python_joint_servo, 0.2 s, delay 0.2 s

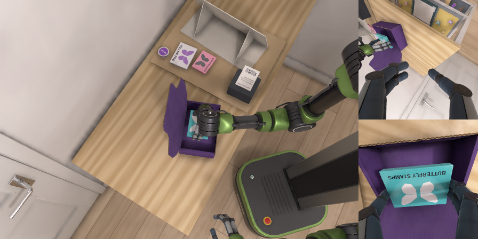R joints 8 2 101 -42 -103 -81, 473 -357 910, 14 -6 -99, 40 91 0, 115, tips 0 -67 146, 12 66 147, -12 65 147. L joints -8 0 116 2 -83 -96, 534 57 1020, 25 -71 -66, 53 67 -52, 40, tips 0 29 146, 12 -28 146, -12 -28 146. Torso joints 725. Base. Camera 657 26 2144, -8 -32 -94, -97 26 0
right.servo_j([0.146, 0.031, 1.762, -0.731, -1.792, -1.411])
right.gripper.move(0.115)
right.move_thumb(0.000, -0.067, 0.146)
right.move_index(0.012, 0.066, 0.147)
right.move_middle(-0.012, 0.065, 0.147)
left.servo_j([-0.148, -0.002, 2.018, 0.029, -1.442, -1.670])
left.gripper.move(0.040)
left.move_thumb(0.000, 0.029, 0.146)
left.move_index(0.012, -0.028, 0.146)
left.move_middle(-0.012, -0.028, 0.146)
torso.move(0.725)
base.move(0.000, 0.000, 0.000)

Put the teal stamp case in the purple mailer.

right.servo_j([0.150, 0.013, 1.601, -0.713, -1.656, -1.294])
right.gripper.move(0.100)
right.move_thumb(0.000, -0.051, 0.149)
right.move_index(0.012, 0.055, 0.149)
right.move_middle(-0.012, 0.050, 0.150)
left.move_thumb(0.000, 0.029, 0.145)
left.move_index(0.012, -0.027, 0.146)
